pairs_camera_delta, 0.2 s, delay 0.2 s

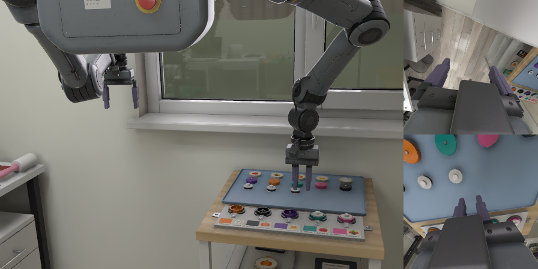R 303 153 1405, 4 96 27, 96 4 -29, 27. L -280 -104 1623, 4 96 27, 99 0 -13, 94. Base. Camera 586, -4 -96 -27

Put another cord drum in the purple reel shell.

R: position x=-6 y=-6 z=+58 rotation rx=+0.1 ry=+0.0 rz=-0.1 | L: position x=+0 y=+0 z=+0 | base forward=+0 left=+0 turn_left=+0.0
